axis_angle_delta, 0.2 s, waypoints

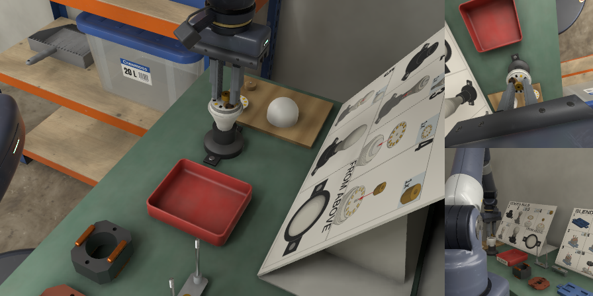R 499 170 117, 0 -1 -100, -92 40 0, 20. Camera 493 -394 547, 1 71 -70, 100 3 3

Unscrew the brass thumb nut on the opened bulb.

position: 0.0 -0.1 0.0; rotation: 0.00 0.01 -1.00 10.4; gripper: 1.2
